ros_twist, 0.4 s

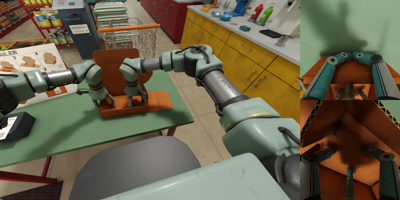R 532 -36 18, 0 1 -100, 3 100 1, 74, tips 0 -45 146, 39 22 147, -38 23 147. L 546 150 25, 1 9 -100, 91 41 5, 25, tips 0 16 145, 4 1 145, -36 -21 146. Base. Camera 97 -18 548, 62 -16 -77, -25 -97 0

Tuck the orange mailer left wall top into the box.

right_twist: {linear: {x: 0.000, y: 0.000, z: 0.000}, angular: {x: 0.00, y: 0.00, z: 0.00}}
right_gripper: {position: 0.071}
right_thumb: {thumb_x: 0.000, thumb_y: 0.000, thumb_z: 0.000}
right_index: {index_x: 0.000, index_y: 0.000, index_z: 0.000}
right_middle: {middle_x: 0.000, middle_y: 0.000, middle_z: 0.000}
left_twist: {linear: {x: 0.000, y: 0.000, z: 0.000}, angular: {x: 0.00, y: 0.00, z: 0.00}}
left_gripper: {position: 0.021}
left_thumb: {thumb_x: 0.000, thumb_y: -0.006, thumb_z: 0.000}
left_index: {index_x: -0.004, index_y: 0.003, index_z: 0.000}
left_middle: {middle_x: 0.006, middle_y: 0.003, middle_z: 0.000}
cmd_vel: {linear: {x: 0.000, y: 0.000}, angular: {z: 0.000}}
